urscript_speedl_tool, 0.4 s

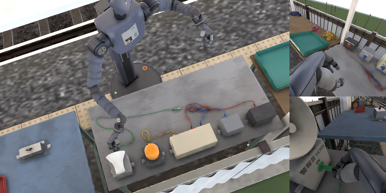R -354 1882 445, 23 71 -66, -94 -1 -34, 0, tips 15 37 125, 16 56 127, 6 44 74, -10 40 66, -22 39 59. L 273 1667 1115, -16 67 -73, -98 0 21, 13, tips 15 -27 124, 15 -67 125, 7 -44 74, -10 -40 66, -21 -39 60. Base. Camera 1930, -8 91 40, 100 9 0

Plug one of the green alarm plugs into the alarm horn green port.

speedl(in_tool([0.013, -0.002, 0.013, 0.00, 0.00, 0.00]), a=5) # right
rq_move(255) # right
set_thumb([0.002, 0.029, -0.013]) # right
set_index([0.007, -0.044, -0.014]) # right
set_middle([0.000, -0.001, -0.007]) # right
set_ring([0.000, 0.000, -0.005]) # right
set_little([0.002, 0.000, -0.003]) # right
speedl(in_tool([0.000, 0.000, 0.000, 0.00, 0.00, 0.00]), a=5) # left
rq_move(221) # left
set_thumb([0.000, 0.000, 0.000]) # left
set_index([0.000, 0.000, 0.000]) # left
set_middle([0.000, 0.000, 0.000]) # left
set_ring([0.000, 0.000, 0.000]) # left
set_little([0.000, 0.000, 0.000]) # left
set_base([0.000, 0.000, 0.000])
